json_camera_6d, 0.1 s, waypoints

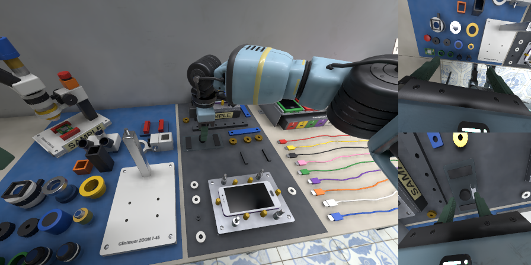R 12 -2 518, -1 71 70, 13 70 -70, 44. L -305 32 179, -1 70 71, 100 -2 3, 110. Base. Camera 414, 0 -71 -71
{"right": {"position": [0.012, -0.002, 0.518], "rotation": [0.992, -0.081, 0.099, 0.127, 0.699, -0.704], "gripper": 0.044}, "left": {"position": [-0.305, 0.032, 0.179], "rotation": [-0.031, -0.714, 0.699, 1.000, -0.016, 0.027], "gripper": 0.110}, "base": [0.000, 0.000, 0.000]}

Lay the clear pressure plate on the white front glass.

{"right": {"position": [0.013, 0.016, 0.536], "rotation": [0.990, -0.089, 0.105, 0.137, 0.704, -0.697], "gripper": 0.044}, "left": {"position": [-0.306, 0.032, 0.179], "rotation": [-0.031, -0.708, 0.706, 1.000, -0.022, 0.021], "gripper": 0.110}, "base": [0.000, 0.000, 0.000]}
